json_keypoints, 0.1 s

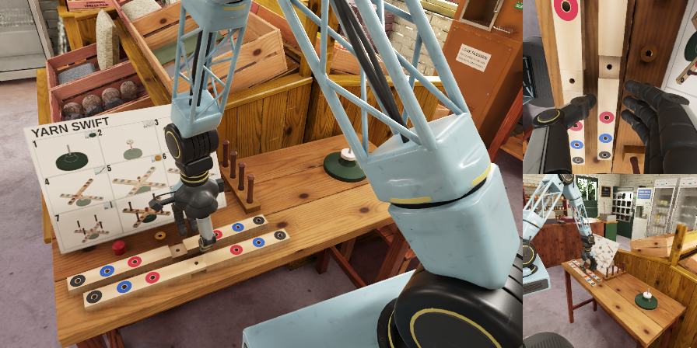R 544 209 37, 0 0 -100, 99 11 0, 46, tips 0 -35 176, 30 33 178, 0 33 178, -30 33 178. Base. Camera -56 326 705, 72 -33 -62, -37 -93 6
{"arm": {"points": [543.7, 209.2, 157.4, 511.2, 205.5, 37.4, 576.4, 212.4, 37.4], "thumb": [0.0, -35.4, 175.6], "index": [30.3, 32.7, 177.7], "middle": [0.0, 33.5, 178.2], "ring": [-30.3, 33.3, 178.2]}, "base": [0.0, 0.0, 0.000]}

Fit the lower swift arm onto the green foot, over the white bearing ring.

{"arm": {"points": [544.1, 208.8, 148.8, 512.3, 205.3, 28.7, 577.0, 212.2, 28.9], "thumb": [0.0, -35.3, 175.6], "index": [30.3, 33.0, 177.7], "middle": [0.0, 33.9, 178.2], "ring": [-30.3, 32.9, 178.0]}, "base": [-0.1, 0.0, 0.000]}
